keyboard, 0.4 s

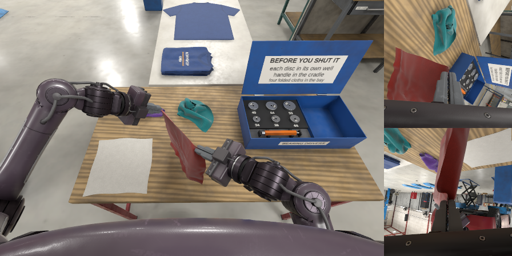R 25 475 237, -68 45 58, -56 19 -81, 2. L -122 472 394, 55 70 46, 48 -71 51, 1. Base. Head 0 56. Camera 750, 0 83 56, 100 0 0

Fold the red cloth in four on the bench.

R> a13 s10 k12 e2 j8 z2 L> d4 w4 k1 e6 x1
